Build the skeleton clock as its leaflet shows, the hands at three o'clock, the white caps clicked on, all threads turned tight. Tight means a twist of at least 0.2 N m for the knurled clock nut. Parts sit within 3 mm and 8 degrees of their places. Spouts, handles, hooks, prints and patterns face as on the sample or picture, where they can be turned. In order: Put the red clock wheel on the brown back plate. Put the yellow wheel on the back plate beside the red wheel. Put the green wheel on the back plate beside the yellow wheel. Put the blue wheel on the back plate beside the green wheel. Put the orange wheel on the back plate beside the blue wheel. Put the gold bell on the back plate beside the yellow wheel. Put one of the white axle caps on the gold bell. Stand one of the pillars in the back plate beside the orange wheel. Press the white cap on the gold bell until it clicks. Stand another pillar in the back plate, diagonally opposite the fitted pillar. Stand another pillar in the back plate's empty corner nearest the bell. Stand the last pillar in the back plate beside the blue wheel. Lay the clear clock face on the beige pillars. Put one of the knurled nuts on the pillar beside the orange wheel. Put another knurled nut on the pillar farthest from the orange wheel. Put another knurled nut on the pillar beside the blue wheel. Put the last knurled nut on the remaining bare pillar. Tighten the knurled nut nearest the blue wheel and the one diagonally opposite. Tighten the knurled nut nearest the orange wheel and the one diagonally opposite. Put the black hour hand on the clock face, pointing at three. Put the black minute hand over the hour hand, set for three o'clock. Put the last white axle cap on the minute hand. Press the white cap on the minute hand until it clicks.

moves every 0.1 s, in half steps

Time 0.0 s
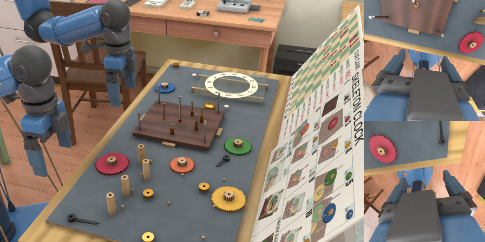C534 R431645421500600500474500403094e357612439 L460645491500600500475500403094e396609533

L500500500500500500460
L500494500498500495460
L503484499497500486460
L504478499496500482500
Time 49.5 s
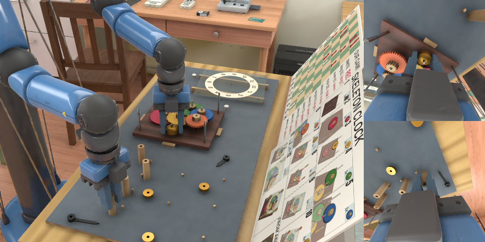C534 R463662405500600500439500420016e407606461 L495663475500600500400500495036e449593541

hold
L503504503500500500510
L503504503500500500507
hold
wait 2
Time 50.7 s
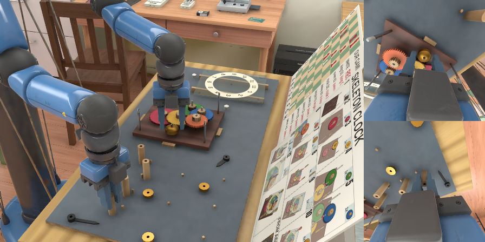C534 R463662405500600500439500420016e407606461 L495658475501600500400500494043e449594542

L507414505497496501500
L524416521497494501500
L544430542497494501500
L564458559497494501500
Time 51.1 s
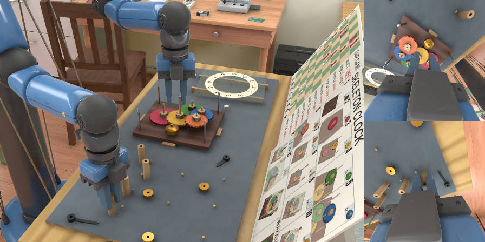C534 R463662405500600500439500420016e407606461 L499640480501600498400500491027e451594544

L576486572498494499500
L580504578498496499500
L581516576497496501500
L580524574498494499500
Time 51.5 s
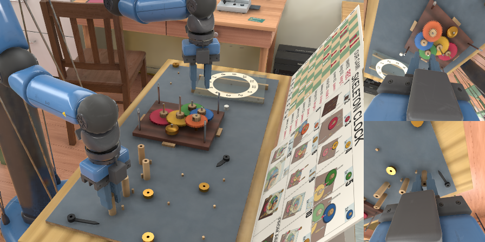C534 R463662405500600500439500420016e407607461 L516639496500600495401500487027e458594551

L578530573498494499500
L573542569498494499500
L567556562498494499500
L549572546498496499500
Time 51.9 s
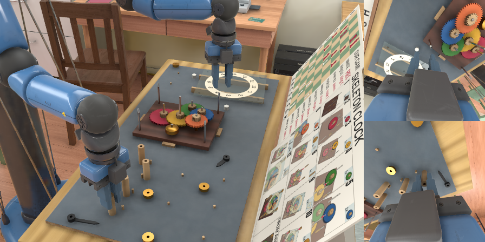C534 R463662405500600500439500420016e407607461 L532648511501600494402500482027e465592557

L531582526498496499500
L516570510496494499500
L506546500496494499500
L503528499
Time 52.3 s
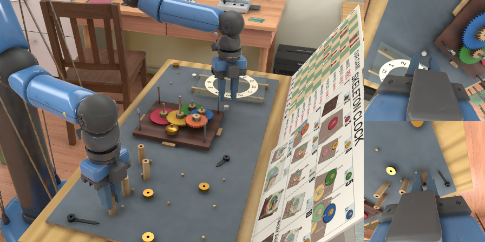C534 R463662405500600500439500420016e407607461 L536661514501600492402499479027e468591558

L502518501
hold
L504508501
hold
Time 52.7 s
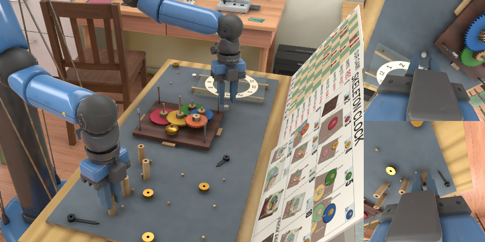C534 R463662405500600500439500420016e407607461 L536663514501600492402500478027e468591558

L504504499
hold
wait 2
L504506499
hold
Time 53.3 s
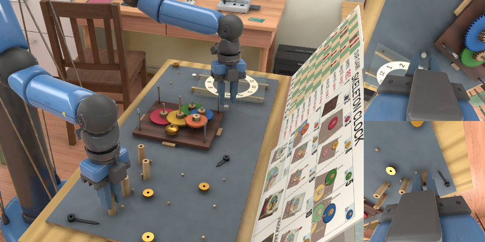C534 R463662405500600500439500420016e407606461 L536663514502600492402500478027e468591558

hold
hold
L504518501
L504530501
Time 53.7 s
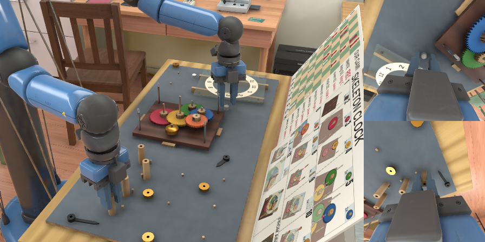C534 R463662405500600500439500420016e407606461 L536665514501600492402500478027e468590558

L504530501
L504526499
L504516499
hold
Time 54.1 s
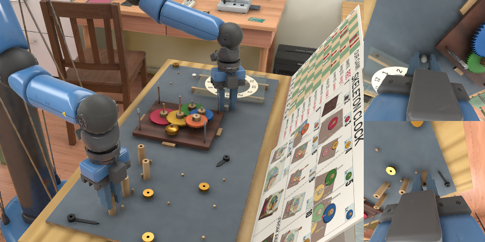C534 R463662405500600500439500420016e407607461 L536669514501600492402500478027e470589557

hold
L504506501
L504506501500500500473
hold
hold
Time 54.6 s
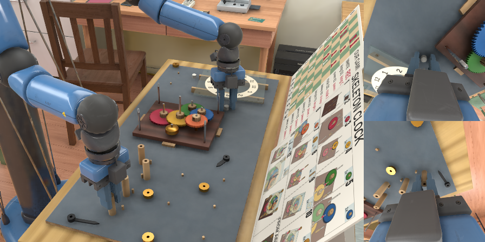C534 R463662405500600500439500420016e407607461 L536669514502600492402500478025e469589557

hold
hold
hold
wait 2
L504484499500496500500
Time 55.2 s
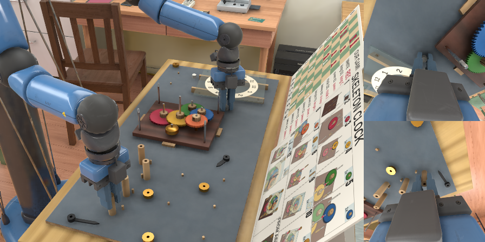C534 R463662405500600500439500420016e407606461 L536669514502600492402500478014e469589557

L504460499500492500500
L504434501500492500500
L502416501500490500500
L495406492499490502500
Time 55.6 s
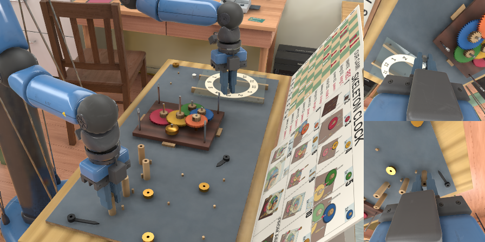C534 R463662405500600500439500420016e407606461 L536651514503600492404501471014e466592559

L482410481501490503500
L462432459501490503500
L441458438499490502500
L430482430499490502500
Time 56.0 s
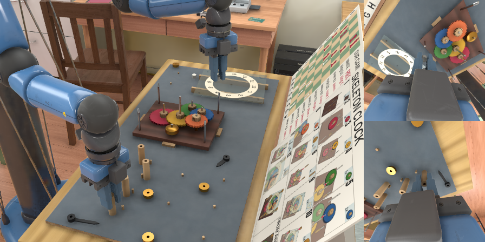C534 R463662405500600500439500420016e407606461 L525638503503600492407500463014e462594555

L425498426500488500500
L425508426500490500500
L428514429499490502500
L430526430499490502500
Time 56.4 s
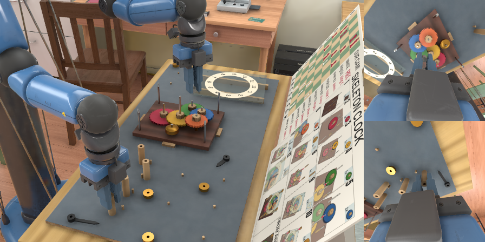C534 R463662405500600500439500420016e407606461 L507639487504600493410500456014e453596550

L433536431499490502500
L445552442499490502500
L458564457498490499500
L478558477498490499500
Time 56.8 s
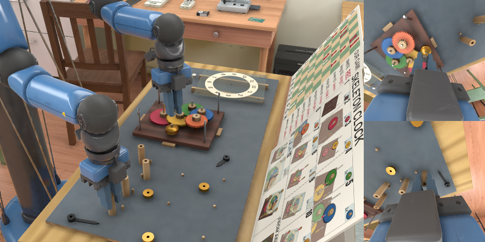C534 R463662405500600500439500420016e407606461 L495651475504600493414500449014e447597545

L494542494498492499500
L502526501
L503518503
hold
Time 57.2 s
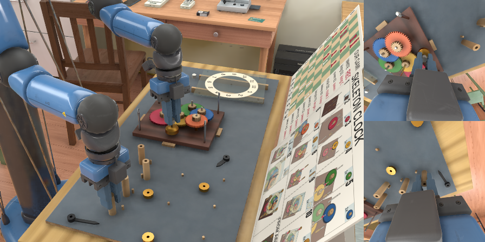C534 R463662405500600500439500420016e407606461 L495656475505600492416500446014e446597545

hold
hold
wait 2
L503502503
hold
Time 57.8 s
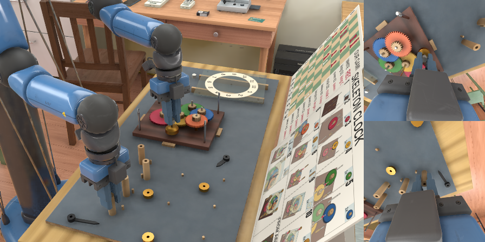C534 R463662405500600500439500420016e407607461 L495655475505600492415500447014e446597545

hold
hold
L501516503501498503500
L501528503
L504520501500500500500
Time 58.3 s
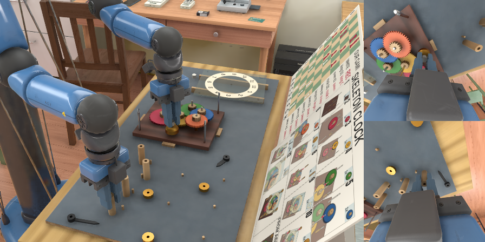C534 R463662405500600500439500420016e407606461 L495658475504600493416500446014e447597545

hold
hold
L501516503
L501524503
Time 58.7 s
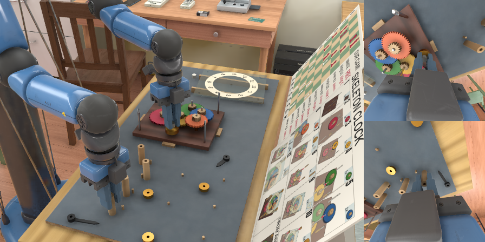C534 R463662405500600500439500420016e407606461 L495659475505600493416500446014e447597545

R504504501 L501526503
hold
hold
hold
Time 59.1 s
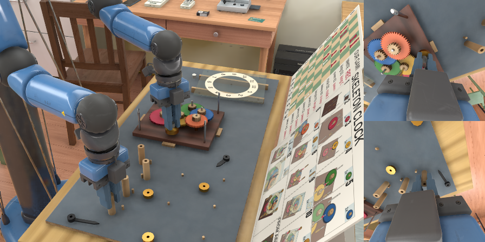C534 R463662405501600500439500420016e407606461 L495659475505600493416500446014e447597545

hold
L502512505
L502504505
hold
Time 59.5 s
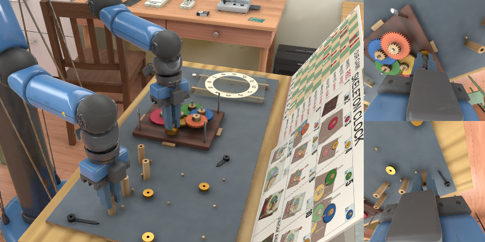C534 R463662405500600500439500420016e407607461 L495659475505600493416500446014e447597545

hold
hold
hold
L503504503500500500510
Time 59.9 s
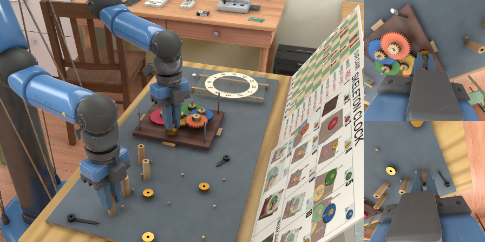C534 R463662405501600500439500420016e407607461 L495659475505600493416500446014e447597545

L503504503500500500506
hold
L502502501
L502502501
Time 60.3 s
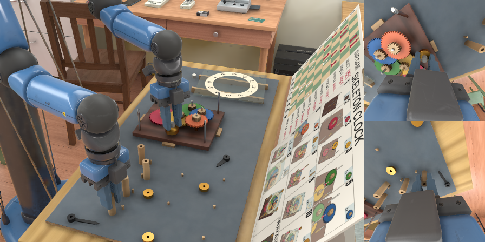C534 R463662405500600500439500420016e407607461 L495659475505600493416500446024e446597545

hold
hold
hold
hold
hold
